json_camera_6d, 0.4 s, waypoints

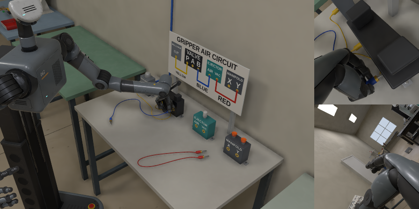R -459 243 1028, 95 -29 12, 25 44 -86, 96, tips 17 -13 122, 29 106 124, 6 107 125, -18 107 121. L 62 35 1951, 30 91 29, 53 9 -84, 7, tips 16 -31 124, 24 -57 125, 6 -53 124, -14 -42 57. Base. Camera 2059, 1 -82 -58
{"right": {"position": [-0.459, 0.243, 1.028], "rotation": [-0.198, -0.849, -0.489, 0.250, 0.439, -0.863], "gripper": 0.096, "thumb": [0.017, -0.013, 0.122], "index": [0.029, 0.106, 0.124], "middle": [0.006, 0.107, 0.125], "ring": [-0.018, 0.107, 0.121]}, "left": {"position": [0.062, 0.035, 1.951], "rotation": [0.793, -0.409, 0.452, 0.528, 0.093, -0.844], "gripper": 0.007, "thumb": [0.016, -0.031, 0.124], "index": [0.024, -0.057, 0.125], "middle": [0.006, -0.053, 0.124], "ring": [-0.014, -0.042, 0.057]}, "base": [0.000, 0.000, 0.000]}

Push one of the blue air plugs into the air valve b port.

{"right": {"position": [-0.459, 0.242, 1.028], "rotation": [-0.198, -0.849, -0.489, 0.249, 0.439, -0.863], "gripper": 0.096, "thumb": [0.017, -0.013, 0.122], "index": [0.029, 0.106, 0.124], "middle": [0.006, 0.107, 0.125], "ring": [-0.018, 0.107, 0.121]}, "left": {"position": [0.078, 0.027, 1.960], "rotation": [0.791, -0.412, 0.452, 0.527, 0.085, -0.845], "gripper": 0.000, "thumb": [0.019, -0.052, 0.117], "index": [0.023, -0.046, 0.121], "middle": [0.006, -0.045, 0.120], "ring": [-0.013, -0.042, 0.057]}, "base": [0.000, 0.000, -0.001]}
